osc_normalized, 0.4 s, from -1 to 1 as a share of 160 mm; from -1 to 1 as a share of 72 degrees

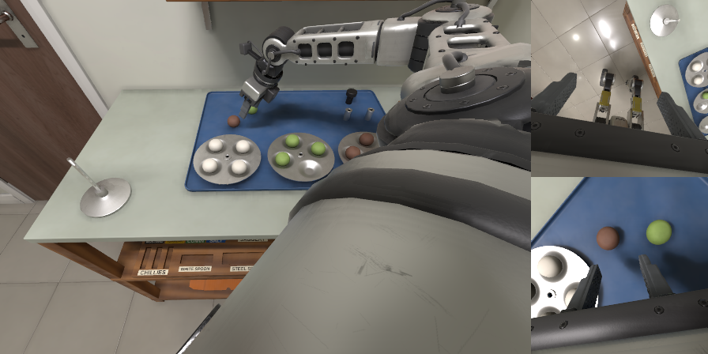R 478 -468 79, 43 5 -90, 11 -99 0, 52. L 461 107 434, 0 0 -100, 0 -100 0, 110. Base. Head -51 52. Camera 87 -59 479, 39 -48 -79, -78 -63 0

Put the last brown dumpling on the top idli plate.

[0.290, 0.112, -0.111, 0.001, 0.017, -0.148, 0.05, 0.000, 0.000, 0.000, 0.000, 0.000, 0.000, -1.00, 0.000, 0.000, 0.000, 0.000, 0.000]
